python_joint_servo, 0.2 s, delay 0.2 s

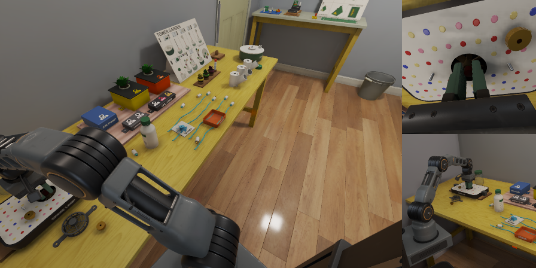R joints -25 40 72 0 68 12, 566 232 55, 1 0 -100, -22 98 0, 14. Torso joints 288. Base. Camera -4 106 588, 49 -53 -69, -73 -68 0
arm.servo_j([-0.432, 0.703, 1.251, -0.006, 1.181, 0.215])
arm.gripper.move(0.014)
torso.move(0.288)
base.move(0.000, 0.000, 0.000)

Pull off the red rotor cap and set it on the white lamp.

arm.servo_j([-0.433, 0.696, 1.246, -0.006, 1.191, 0.215])
arm.gripper.move(0.006)
